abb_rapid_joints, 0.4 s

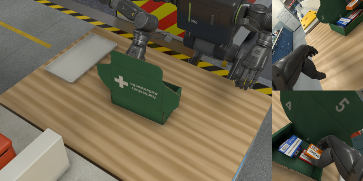R joints 114 26 -94 95 70 -76 68, 578 -52 112, 0 0 -100, 100 7 0, 43, tips 16 16 124, 21 73 125, 4 73 126, -13 72 122, -27 69 109. L joints 106 84 -65 134 87 -87 44, 382 311 153, 0 1 -100, -100 9 0, 81, tips 14 1 124, 21 -95 125, 4 -95 125, -12 -95 122, -28 -95 107. Torso joints 192. Base. Camera 1329 466 953, -58 -40 -71, -56 83 0
T_ROB_R: MoveAbsJ [114.2,26.3,-94.1,95.0,70.2,-76.1,68.1], vmax, fine, tool0;
T_ROB_R: g_MoveTo 42.6;
T_ROB_R: Set_thumb [15.8,15.5,124.4];
T_ROB_R: Set_index [20.6,73.4,125.5];
T_ROB_R: Set_middle [4.0,72.8,125.6];
T_ROB_R: Set_ring [-12.5,72.3,122.0];
T_ROB_R: Set_little [-27.2,69.4,109.2];
T_ROB_L: MoveAbsJ [105.6,84.2,-64.9,133.8,86.5,-86.6,44.2], vmax, fine, tool0;
T_ROB_L: g_MoveTo 80.7;
T_ROB_L: Set_thumb [14.4,1.0,124.2];
T_ROB_L: Set_index [20.7,-94.7,125.5];
T_ROB_L: Set_middle [4.0,-94.6,124.9];
T_ROB_L: Set_ring [-12.3,-95.0,122.0];
T_ROB_L: Set_little [-27.5,-94.6,107.2];
Set_torso [191.5];
Set_base [0.0,0.0,0.0];

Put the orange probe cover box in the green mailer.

T_ROB_R: MoveAbsJ [109.4,26.6,-98.1,97.1,63.9,-71.7,72.7], vmax, fine, tool0;
T_ROB_R: g_MoveTo 27.8;
T_ROB_R: Set_thumb [15.1,29.5,122.4];
T_ROB_R: Set_index [21.2,66.2,124.3];
T_ROB_R: Set_middle [4.2,68.0,124.4];
T_ROB_R: Set_ring [-12.0,70.0,121.1];
T_ROB_R: Set_little [-27.2,70.0,109.2];
T_ROB_L: MoveAbsJ [105.7,84.2,-64.8,133.8,86.6,-86.7,44.2], vmax, fine, tool0;
T_ROB_L: g_MoveTo 80.5;
T_ROB_L: Set_thumb [14.5,0.9,124.2];
T_ROB_L: Set_index [20.6,-94.1,125.2];
T_ROB_L: Set_ring [-12.3,-95.2,122.0];
T_ROB_L: Set_little [-27.1,-95.8,106.8];
